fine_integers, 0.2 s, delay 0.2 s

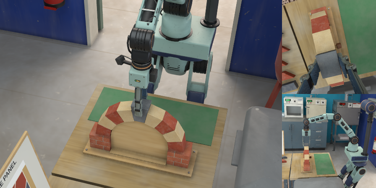R 611 0 243, 0 0 -100, -100 -1 0, 49. Base. Camera 1744 302 1372, -71 -19 -68, -27 96 1
61130,43,24275,22265,-22119,-58,4897,0,0,0

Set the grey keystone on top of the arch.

61047,77,24313,22265,-22107,-82,6818,-3,1,1
